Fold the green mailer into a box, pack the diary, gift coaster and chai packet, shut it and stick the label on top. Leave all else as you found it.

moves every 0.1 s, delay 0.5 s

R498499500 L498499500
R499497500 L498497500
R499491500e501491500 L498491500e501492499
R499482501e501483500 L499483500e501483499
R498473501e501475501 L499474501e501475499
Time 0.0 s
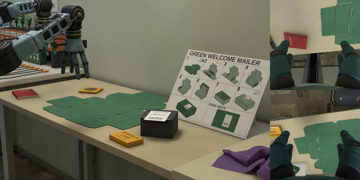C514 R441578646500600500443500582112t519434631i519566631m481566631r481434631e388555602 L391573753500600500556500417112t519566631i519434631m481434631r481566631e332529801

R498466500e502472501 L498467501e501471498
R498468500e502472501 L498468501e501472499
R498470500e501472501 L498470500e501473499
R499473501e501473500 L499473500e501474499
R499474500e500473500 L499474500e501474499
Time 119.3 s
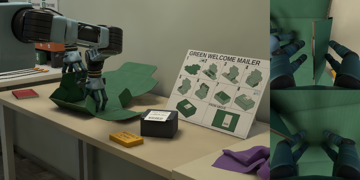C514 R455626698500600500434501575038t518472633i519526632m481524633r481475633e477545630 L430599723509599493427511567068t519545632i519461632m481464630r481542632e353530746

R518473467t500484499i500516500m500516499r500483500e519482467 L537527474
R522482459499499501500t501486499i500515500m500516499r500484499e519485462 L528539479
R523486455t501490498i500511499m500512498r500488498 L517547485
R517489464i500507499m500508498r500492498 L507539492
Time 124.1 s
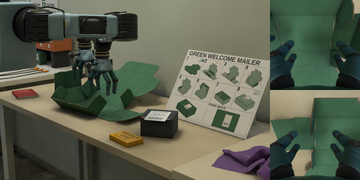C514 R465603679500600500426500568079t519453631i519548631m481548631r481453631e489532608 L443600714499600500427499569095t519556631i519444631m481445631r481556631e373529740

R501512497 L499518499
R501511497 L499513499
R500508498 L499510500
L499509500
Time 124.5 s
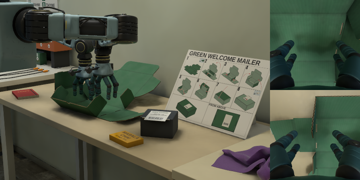C514 R466607678500600500427500568079t519453631i519548631m481548631r481453631e489534607 L443618714499600500428499569095t519556631i519444631m481445631r481556631e375538738

L499508500
hold
Lt500500501r500500501
hold
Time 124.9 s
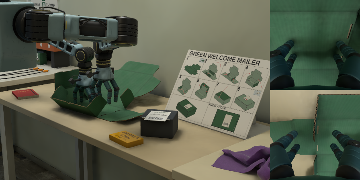C514 R466611677500600500427500568079t519453631i519548631m481548631r481453631e489536607 L443626714499600501428499569095t519556631i519444631m481445631r481556631e376541737

Lt500499501
hold
Lm500499501
R500500501
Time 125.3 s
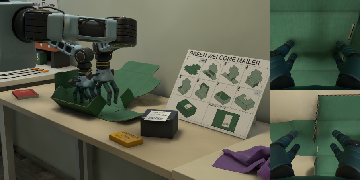C514 R466612677501600500427500568079t519453631i519548631m481548631r481453631e489536607 L443627714500600500428500569095t519556630i519445631m481445631r481556630e376542737

R501500502
Lr500499500
Lt500498500
Li500499500
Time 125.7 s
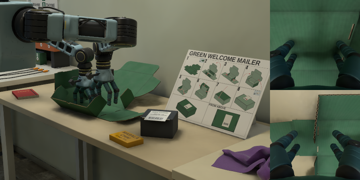C514 R466612677501600500427500568079t519453631i519548631m481548631r481453631e489536607 L443627714500600500428500569095t519556631i519445631m481445631r481556631e376542737

Lm500499500
Lt500498501
Rt500516500i500485500m500485500r500515500 Li500499501m500499500
Rt500521501 Lr500499501
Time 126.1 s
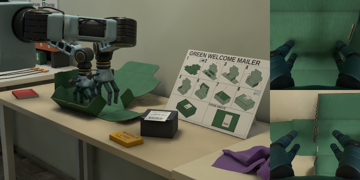C514 R466612677501600500427500568079t519453631i519548631m481548631r481453631e489536608 L443627714501600500428500569095t519556631i519445631m481445631r481556631e376542737

Rt500519501i500485500m500485500r500515500
Rt500517501i500485499m500490500r500510500
Rt500517499i500485498 Li500499500r500499500
Rt500517498i500485497
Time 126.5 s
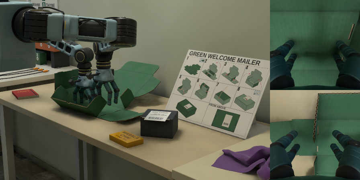C514 R466612677501600500427500568079t519453631i519548631m481548631r481453631e489536608 L443627714501600500428500569095t519556631i519444631m481445631r481556631e376542737

Rt500515497i500485496 Lm500499499
Ri500486496
Ri500487496
Ri500489497 Li500499500
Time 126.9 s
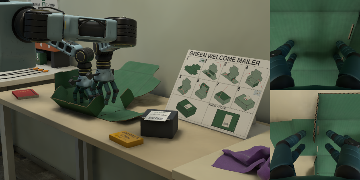C514 R466612677501600500427500568041t519474633i519532632m481532631r481468631e489536608 L443627714500600500428500569095t519556631i519444632m481444631r481556631e376542737

Ri500489496
Rt499502500i500488495
Rt499504499i500488494
Rt499507498
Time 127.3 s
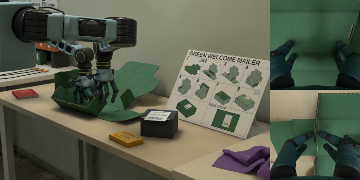C514 R466612677501600500427500568005t519493630i519514628m481529632r481471631e489536608 L443627714500600500428500569095t519556631i519444631m481444631r481556631e376542737

Rt500510496 Lt499498500
R501501502t500512495 Lm500500501
R503503507
R506506511
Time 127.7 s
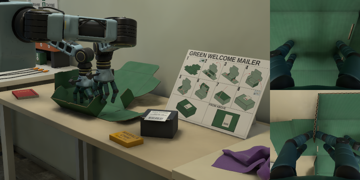C514 R466612677501600500427500568000t519492631i519507626m481529632r481471631e489536607 L443627714500600500428500569095t519556631i519444631m481444631r481556631e376542737

R507508513
R507510513
R507511512 Lt500498501m500501500
R506513512501501500500
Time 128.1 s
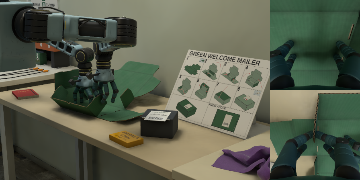C514 R467613677501600500427501568000t518494631i519507627m481529632r481471631e489537608 L443627714500600500428500569095t518556631i519444631m481444631r481556631e376542737

R506514511
R505515510e496503509
R506516508e496504509 Lr500499501
R505514505e497504506 L499496500
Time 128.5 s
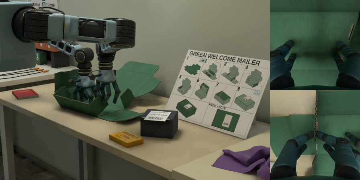C514 R469614681500600499427501568000t518494631i519508627m481529632r481471631e488538611 L443627714500600500428500569095t518556631i519444631m481444631r481556631e376542737

L499475500
L500453500
R499501499 L499436499t500501500i500501500e493468508
L494437493r500501499
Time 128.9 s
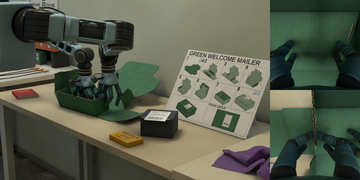C514 R471619685500600500428500569000t518494631i519508627m481529632r481471631e486540615 L443627714500600500428500569095t518556631i519444631m481444631r481556631e376542737

L486445485
L475461473
L465478462
L462499459
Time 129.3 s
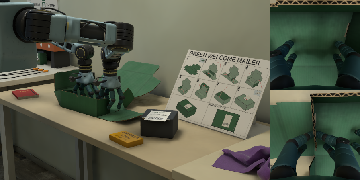C514 R472622687500600500428500569000t518494631i519508627m481529632r481471631e486541616 L443618715500600500428500569094t518554632i519443631m481444631r481555632e374536739

L466520464e495507502
L476537475e503515498
L488546487e505520497
L497544496e506522496
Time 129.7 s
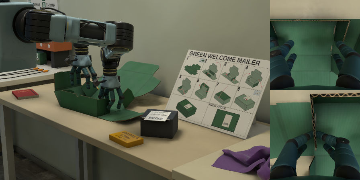C514 R472622687500600500428500569000t518494631i519508627m481529632r481471631e486541616 L439601710501600501428500569094t518555632i519444631m481444631r481556631e371529741

L502535502e506517496
L504526505
L505520506
L505518506
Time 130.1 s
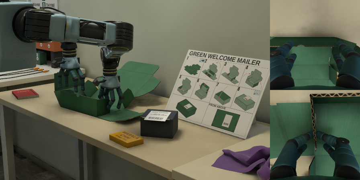C514 R472622687500600500428500569000t518494631i519508627m481529632r481471631e485540616 L428605698500600501427499569094t518555632i519444631m481444631r481556631e368531742

L504517505
L503518504
L501519502
L500515501
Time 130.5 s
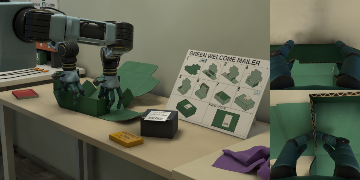C514 R472622687500600500428500569000t518494630i519508627m481529632r481471631e485541616 L428619698500600501427499569094t518555632i519444631m481444631r481556631e371537741

L499509499t500501499
L499508500
L499508500
Lr500499501
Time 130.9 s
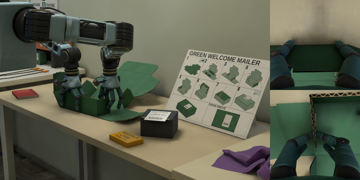C514 R472622687500600500428500569000t518494630i519508627m481529632r481471631e485541616 L429625700499600500428499569094t518555632i519444631m481444631r481556631e372540740

Lm500499501
Rt500487500i500506499
Rt500489499 Lr500498502
Rt500492497i500506499
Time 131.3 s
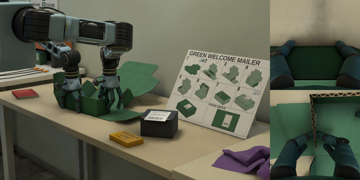C514 R472622686500600500428500569000t518494630i519508627m481529632r481471631e485541616 L430627700501600501428500569095t518556631i519444631m481445631r481557630e372541739

Rt500486500i500509501
Rt500483501i500514503 Lr500497501
Rt500486502i500514503 Lt501500500m500498500
Ri500511503
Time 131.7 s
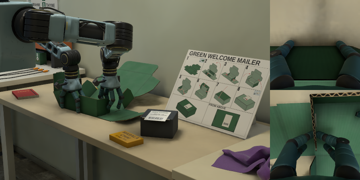C514 R472622686500600500428500569000t518493630i519509626m481529632r481471631e485541616 L430627700502600501428500569095t518556631i519444631m481445631r481557630e372541739

Ri500507503 Lt500500501
Ri500505502
hold
Ri500502501 Lr500497501
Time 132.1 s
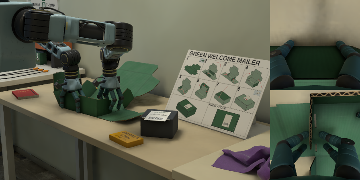C514 R472622686500600500428500569031t518473630i519521627m481529632r481471631e485541616 L430627700502600501428500569095t518556631i519444631m481445631r481557631e372541739

hold
hold
R506492503500499500500 Lt500499500m500498501
R513484505 L499508500499499502500r500496502
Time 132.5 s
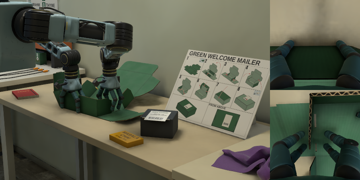C514 R472622686500600500428500569044t518469631i519529630m481529632r481471631e485541616 L430627700502600501428500569095t519556631i519444631m481445631r481556631e372541739

R518479509500498500500
R519481511 L499508501t500500499r500496501
R520484516 L499509501499499502500
R520486518 Lm500498500
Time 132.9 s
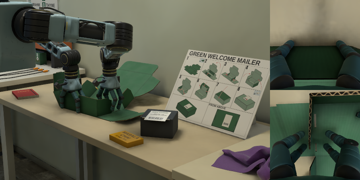C514 R472622686500600500428500569046t518469631i519531631m481529632r481471631e485541616 L430627700501600502428500569096t519556632i519444631m481445631r481556631e372541739

R520488520
R519490520
R513494514500500500500
R507497508
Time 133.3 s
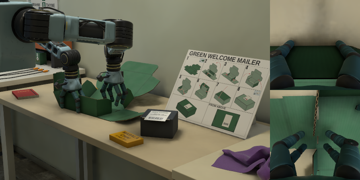C514 R477616689500600500426500568046t518469631i519532631m481529632r481471631e486539616 L430627700501600501427500569095t519555631i519444631m481444632r481556631e372541739

Lt500501500m500499500
hold
Lt499502500
Lm500499500
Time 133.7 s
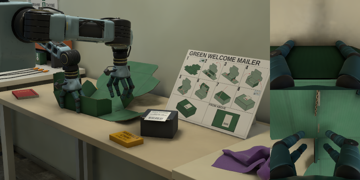C514 R484612695500600500426500568046t518469631i519532631m481529632r481471631e483538621 L430627700502600501427500569094t519555631i519444631m481444631r481556631e371541739

hold
R500501500 Lr500496502
hold
R501502500
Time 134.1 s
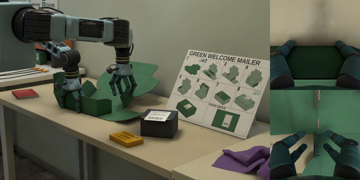C514 R485611697500600500426500567046t518469631i519532631m481529632r481471631e483538623 L430627700502600501427500569095t519555631i519444631m481444631r481556631e371541739

hold
Lt501500500
R500500501
hold
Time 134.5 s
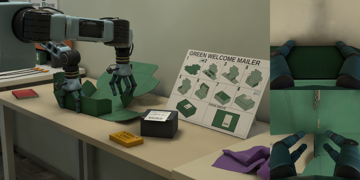C514 R485611697500600500426500567046t518469631i519532631m481529632r481471631e483538623 L430627700501600502427500569096t518556631i519444631m481444631r481556631e372541739

Rm500491501r500508501
Rm500485497r500514498 Lt500499500
Rm500485497r500514497
Rm500485496r500514496 Lm500500501
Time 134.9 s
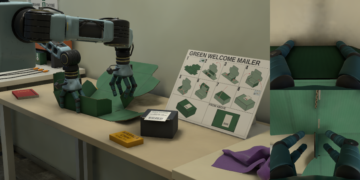C514 R486611697500600500426500567046t518469631i519532631m481529632r481471631e483538623 L430627700501600502427500569096t518556631i519444631m481444631r481556631e372541739

Rm500487496r500513496
Rm500489497r500511497
Rm500489496r500510497 Lt499500501r500496501
Rm500489496r500510497
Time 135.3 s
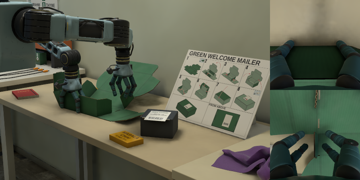C514 R485611697500600500426500567046t518469631i519532631m481523632r481477632e482538623 L430627700501600502427500569096t519556631i519444631m481444631r481556631e372541739

Rm500489495r500511496
Lr500496501
hold
Lt500499500
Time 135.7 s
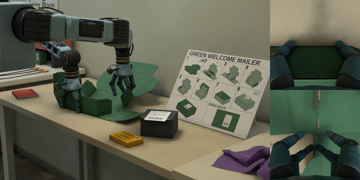C514 R485611697500600500426500567046t518469631i519532631m481508628r481491628e482538623 L430627700501600502427500569095t519555631i519444631m481444631r481556631e372541739

hold
Lt500499499m500501500
R498501498
R494501496 Lt500500499
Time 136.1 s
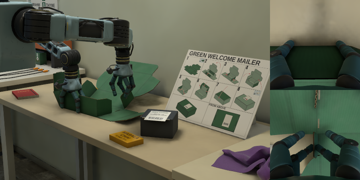C514 R485611697500600500426500567046t518469631i519532631m481507628r481492628e482538623 L430627701501600502427500569095t518556632i519444631m481444631r481555631e372541739

R490502494 Lm500501501
R488503493
R488504492 L498508501
R488505492
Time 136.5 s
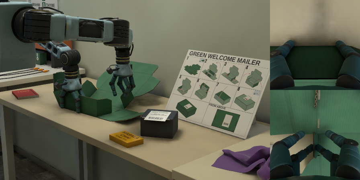C514 R485611697500600500426500567046t518469631i519532631m481507628r481492628e482538623 L430627701501600502427500569095t518555631i519444631m481444631r481555631e372541739

R488506493e502499496 Lt500501500
R488507493e501500499
R488508493e501500499 Lm500502501
R489509492
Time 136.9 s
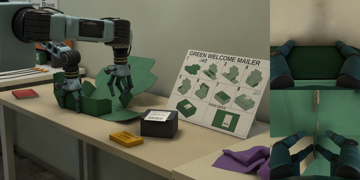C514 R482611695500600501426500568046t518469631i519532631m481507628r481492628e484538621 L430627700501600502427500569094t518555631i519444631m481444631r481556631e372541739

R490510493
R491510493 Lt500501501
R492511492
R493513492 Lm500502502
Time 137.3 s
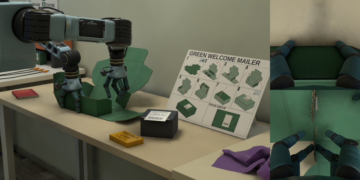C514 R479613693500600501426500568046t518469631i519532631m481507628r481492628e484538619 L430627701501600502427500569095t518555631i519444631m481444631r481556631e372541739

R494514493
R494514494
R496512495
R497508497 Lt500499499m500503501
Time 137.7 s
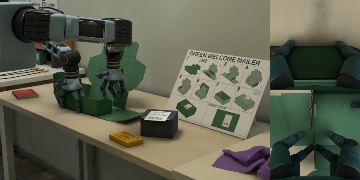C514 R475615690500600501426500568046t518469631i519532631m481507628r481492628e485538618 L430627700501600502427500569095t518556631i519444631m481444631r481556631e372541739

hold
hold
hold
Lm500503501
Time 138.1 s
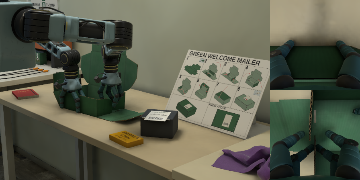C514 R473619688500600501426500568046t518469631i519532631m481507628r481492628e485540616 L430627701502600501427500569096t518556632i519444631m481444631r481555631e371541739

Rt500514501i500491501
Rt500513501i500485497
Rt500514501i500485497
Rt500515498i500485496
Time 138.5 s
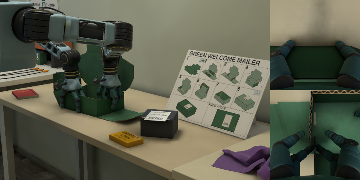C514 R472620687500600501426500568046t518469631i519532631m481507628r481492628e485540616 L430627701502600501427500569095t519555631i519444631m481444631r481556631e371541740

Rt500513498i500486495 Lt500501500m500504500
Ri500488496
Ri500489496
Rt501503499i500489496 Lm500504501
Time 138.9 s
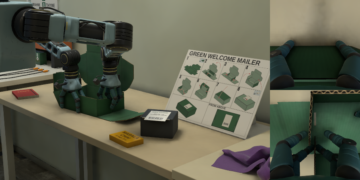C514 R472620687500600501426500568031t518479632i519526631m481507628r481492628e485540616 L430627701502600501427500569095t519555631i519444631m481444631r481556631e371541739

hold
hold
Rt500506498 Lm500504502
Rt500508497 Lt500497501i500502500m500508502r500494502
